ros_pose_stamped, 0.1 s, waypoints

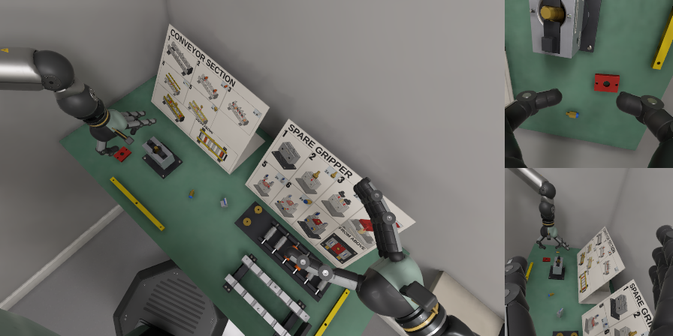R 414 -259 497, 43 90 -7, 87 -39 29, 126, tips 0 -75 145, 23 74 147, 0 74 147, -23 74 147. L 501 295 131, 11 -6 -99, -96 26 -12, 51, tips 0 36 132, 23 -101 131, 0 -33 133, -23 -98 133. Base. Camera 283 -140 888, 38 6 -92, 40 -91 11
right_pose: {position: {x: 0.4140, y: -0.2586, z: 0.4972}, orientation: {x: -0.554, y: -0.477, z: -0.624, w: 0.276}}
right_gripper: {position: 0.1261}
right_thumb: {thumb_x: 0.0000, thumb_y: -0.0753, thumb_z: 0.1451}
right_index: {index_x: 0.0230, index_y: 0.0736, index_z: 0.1467}
right_middle: {middle_x: 0.0000, middle_y: 0.0736, middle_z: 0.1467}
right_ring: {ring_x: -0.0230, ring_y: 0.0736, ring_z: 0.1467}
left_pose: {position: {x: 0.5007, y: 0.2945, z: 0.1310}, orientation: {x: -0.607, y: 0.792, z: -0.058, w: 0.026}}
left_gripper: {position: 0.0513}
left_thumb: {thumb_x: 0.0000, thumb_y: 0.0357, thumb_z: 0.1316}
left_index: {index_x: 0.0230, index_y: -0.1009, index_z: 0.1308}
left_middle: {middle_x: 0.0000, middle_y: -0.0332, middle_z: 0.1327}
left_ring: {ring_x: -0.0230, ring_y: -0.0983, ring_z: 0.1329}
base: {forward: 0.0000, left: 0.0000, turn_left: 0.000}

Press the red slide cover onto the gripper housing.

right_pose: {position: {x: 0.4145, y: -0.2587, z: 0.4957}, orientation: {x: -0.555, y: -0.477, z: -0.624, w: 0.276}}
left_pose: {position: {x: 0.4936, y: 0.3351, z: 0.0910}, orientation: {x: -0.623, y: 0.780, z: -0.055, w: -0.017}}
left_gripper: {position: 0.0505}
left_thumb: {thumb_x: 0.0000, thumb_y: 0.0348, thumb_z: 0.1306}
left_index: {index_x: 0.0230, index_y: -0.1031, index_z: 0.1286}
left_middle: {middle_x: 0.0000, middle_y: -0.0335, middle_z: 0.1324}
left_ring: {ring_x: -0.0230, ring_y: -0.1030, ring_z: 0.1282}
base: {forward: -0.0001, left: -0.0003, turn_left: 0.001}
